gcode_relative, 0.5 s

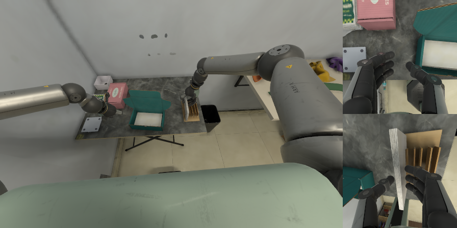R 635 -154 110, 0 22 -98, -1 -97 -22, 24, tips 0 -22 145, 23 20 147, 0 20 147, -23 20 146. L 545 315 152, 41 2 -91, -12 -99 -8, 26, tips 0 23 145, 23 -20 146, 0 -21 146, -23 -21 147. Camera 126 -4 751, 54 -4 -84, -8 -100 0

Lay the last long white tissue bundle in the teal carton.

T1 G91 G1 X0.0 Y0.0 Z0.0 A0.0 B0.0 C0.0 S11.7
T1 M100 (thumb) 0.0 6.1 -0.2
T1 M100 (index) 0.0 -10.0 -1.2
T1 M100 (middle) 0.0 -7.5 0.0
T1 M100 (ring) 0.0 -6.7 0.1
T2 G91 G1 X0.0 Y0.0 Z0.0 A0.0 B0.0 C0.0 S26.1
